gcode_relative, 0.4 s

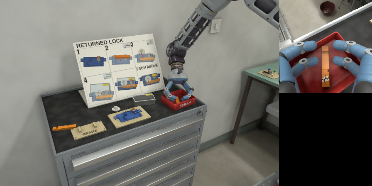R 499 -392 30, 33 62 -71, 88 -48 0, 29, tips 18 -23 131, 18 22 130, -18 23 130, -18 -23 130. Base. Camera 1059 246 525, -42 -77 -48, -88 48 1

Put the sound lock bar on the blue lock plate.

G91 G1 X13.1 Y-2.2 Z29.2 A0.0 B0.0 C0.0 S31.0
